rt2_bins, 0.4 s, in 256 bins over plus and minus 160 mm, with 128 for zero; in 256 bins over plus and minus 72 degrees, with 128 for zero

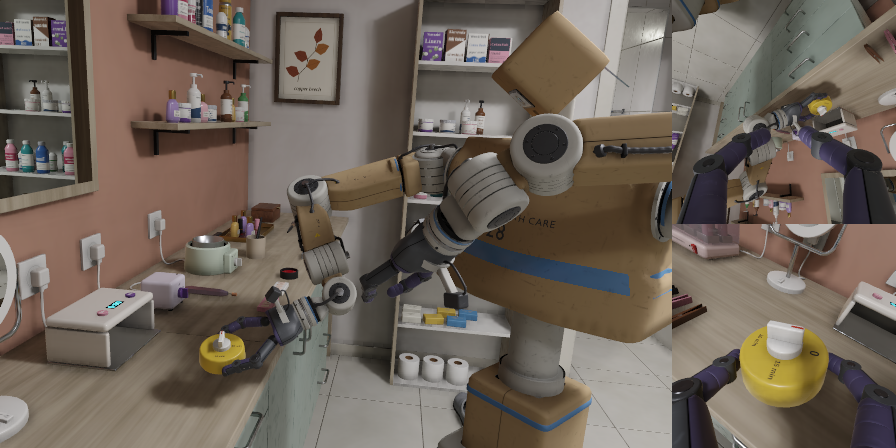R 533 -307 88, 84 -34 -42, -27 -94 23, 75, tips 0 -46 146, 0 46 146. L 436 -5 282, -6 -70 -71, 100 -9 1, 27, tips 0 23 146, 0 -21 146. Camera 919 487 524, -61 -77 -21, -79 61 5

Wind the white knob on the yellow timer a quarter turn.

0 109 188 137 117 136 153 133 128 128 128 128 128 128 140 116 100 136 130 136 195 128 128 128 128 128 128
